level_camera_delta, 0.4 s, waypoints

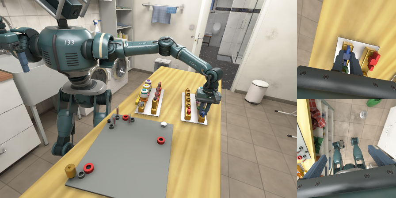R -508 231 551, 0 100 0, -100 0 5, 110. L 314 462 644, 0 100 -1, -98 0 20, 17. Base. Camera 1383, 3 52 85, 100 -6 0

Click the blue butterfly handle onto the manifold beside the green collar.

R500500500 L500499500501501500515 B500500500
